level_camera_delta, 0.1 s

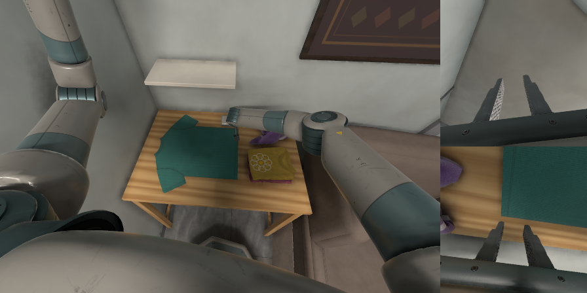R 76 710 654, 4 82 57, -100 0 7, 40. L -214 -246 431, 40 -92 -5, -70 -27 -66, 40. Base. Head 14 54. Camera 763, 0 81 58, 100 0 0

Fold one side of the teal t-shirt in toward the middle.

R499500500500500500500 L498503503499501499500 B500500500 E501500
